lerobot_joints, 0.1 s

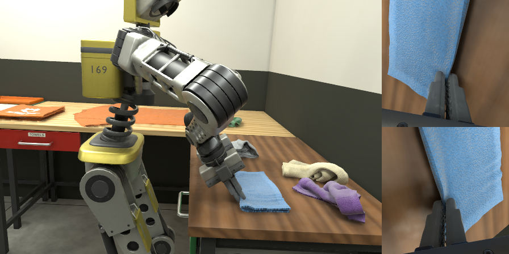R joints 73 55 -125 136 8 -73 17, 332 -195 821, 56 1 -83, 83 1 56, 4. L joints 74 0 -119 112 34 -90 36, 328 -34 820, 56 1 -83, -83 -1 -56, 4. Torso joints 434. Base. Camera 173 -966 1184, 2 97 -22, 100 -1 5
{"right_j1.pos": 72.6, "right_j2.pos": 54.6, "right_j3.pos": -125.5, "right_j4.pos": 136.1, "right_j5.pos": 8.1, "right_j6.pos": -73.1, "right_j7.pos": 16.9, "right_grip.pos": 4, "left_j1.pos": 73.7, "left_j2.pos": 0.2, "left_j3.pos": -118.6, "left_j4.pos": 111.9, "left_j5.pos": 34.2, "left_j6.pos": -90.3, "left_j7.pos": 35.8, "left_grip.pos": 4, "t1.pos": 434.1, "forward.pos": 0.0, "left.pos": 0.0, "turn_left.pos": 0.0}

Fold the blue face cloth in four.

{"right_j1.pos": 74.2, "right_j2.pos": 55.0, "right_j3.pos": -124.9, "right_j4.pos": 135.9, "right_j5.pos": 12.8, "right_j6.pos": -71.6, "right_j7.pos": 15.1, "right_grip.pos": 13, "left_j1.pos": 74.0, "left_j2.pos": 1.1, "left_j3.pos": -117.2, "left_j4.pos": 111.7, "left_j5.pos": 36.8, "left_j6.pos": -88.8, "left_j7.pos": 34.0, "left_grip.pos": 13, "t1.pos": 434.2, "forward.pos": -0.1, "left.pos": 0.0, "turn_left.pos": 0.0}
